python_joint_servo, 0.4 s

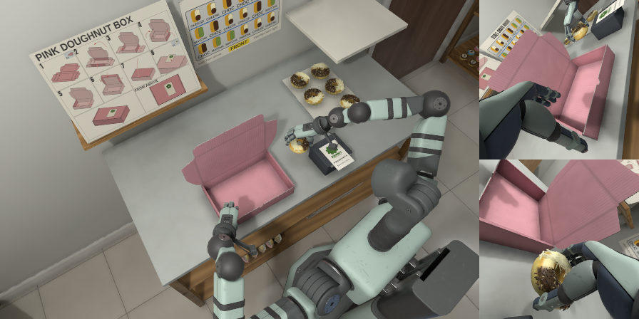R joints 144 48 56 119 42 -10 -52, 478 -128 913, 9 7 -99, 75 65 11, 73, tips 11 -4 104, 17 81 105, 3 82 105, -11 81 102. L joints 154 81 70 125 69 -28 -73, 391 256 964, 13 -13 -98, -70 69 -18, 79, tips 13 7 104, 18 -84 106, 3 -85 106, -11 -86 102. Torso joints 540. Base. Camera 57 428 1987, 42 -28 -86, -65 -76 -7
right.servo_j([2.505, 0.844, 0.976, 2.082, 0.725, -0.179, -0.912])
right.gripper.move(0.073)
right.move_thumb(0.011, -0.004, 0.104)
right.move_index(0.017, 0.081, 0.105)
right.move_middle(0.003, 0.082, 0.105)
right.move_ring(-0.011, 0.081, 0.102)
left.servo_j([2.694, 1.412, 1.217, 2.181, 1.199, -0.494, -1.283])
left.gripper.move(0.079)
left.move_thumb(0.013, 0.007, 0.104)
left.move_index(0.018, -0.084, 0.106)
left.move_middle(0.003, -0.085, 0.106)
left.move_ring(-0.011, -0.086, 0.102)
torso.move(0.540)
base.move(0.000, 0.000, 0.000)

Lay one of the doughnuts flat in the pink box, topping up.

right.servo_j([2.435, 0.564, 1.057, 1.993, 0.648, -0.159, -0.768])
right.gripper.move(0.070)
right.move_thumb(0.011, -0.002, 0.105)
right.move_middle(0.003, 0.081, 0.105)
right.move_ring(-0.011, 0.080, 0.102)
left.servo_j([2.693, 1.412, 1.216, 2.181, 1.198, -0.494, -1.283])
left.gripper.move(0.078)
left.move_thumb(0.013, 0.006, 0.105)
left.move_index(0.018, -0.086, 0.105)
left.move_middle(0.003, -0.084, 0.106)
